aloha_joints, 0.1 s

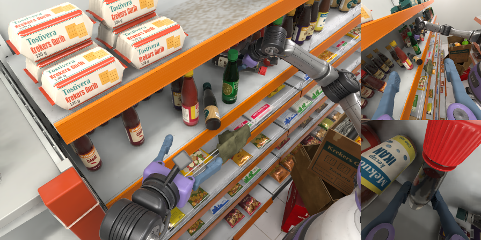R joints 103 32 -63 77 -118 96 12, 656 -247 1353, 66 -5 -75, -31 89 -33, 43. L joints 89 51 -17 102 -62 87 -5, 384 236 1507, 35 -88 -31, -94 -33 -11, 100. Torso joints 316. Camera 138 440 1952, 55 -41 -73, -66 -75 -7
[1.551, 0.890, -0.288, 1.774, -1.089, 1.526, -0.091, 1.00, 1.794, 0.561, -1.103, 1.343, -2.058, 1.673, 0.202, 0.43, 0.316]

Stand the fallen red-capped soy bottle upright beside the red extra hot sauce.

[1.551, 0.891, -0.287, 1.776, -1.088, 1.526, -0.090, 1.00, 1.808, 0.590, -1.109, 1.406, -2.044, 1.692, 0.124, 0.34, 0.316]
